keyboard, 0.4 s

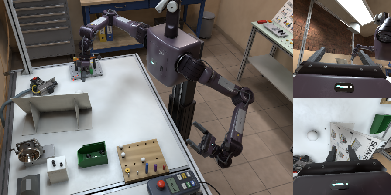R -359 1025 1351, -13 93 -36, 34 -30 -89, 37. L 247 963 873, -76 -57 31, 38 0 93, 110. Base. Camera 1282, 2 65 76, 100 -3 0

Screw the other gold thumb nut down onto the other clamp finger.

R> d85 s51 i5 q26 j2
